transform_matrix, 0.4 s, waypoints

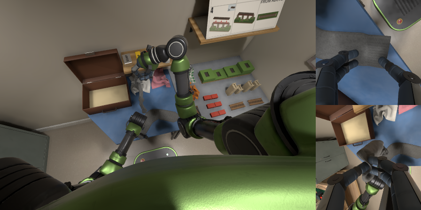R 484 -24 425, 15 37 -92, -13 -91 -39, 0, tips 0 -6 142, 12 7 144, -12 6 144. L 323 67 29, 20 -8 -98, -66 72 -19, 40, tips 0 29 145, 12 -28 146, -12 -28 146. Base. Camera 91 -15 939, 40 -10 -91, -24 -97 0
right matrix: 0.980 -0.128 0.149 0.484 -0.176 -0.911 0.373 -0.024 0.088 -0.392 -0.916 0.425; gripper: 0.000; thumb: 0.000 -0.006 0.142; index: 0.012 0.007 0.144; middle: -0.012 0.006 0.144
left matrix: -0.724 -0.661 0.195 0.323 -0.684 0.724 -0.084 0.067 -0.086 -0.195 -0.977 0.029; gripper: 0.040; thumb: 0.000 0.029 0.145; index: 0.012 -0.028 0.146; middle: -0.012 -0.028 0.146
base: 0.000 0.000 0.000

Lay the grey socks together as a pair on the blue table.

right thumb: 0.000 0.013 0.131; index: 0.012 -0.008 0.137; middle: -0.012 -0.009 0.136
left matrix: -0.720 -0.669 0.187 0.322 -0.690 0.719 -0.084 0.065 -0.078 -0.189 -0.979 0.024; thumb: 0.000 0.029 0.146
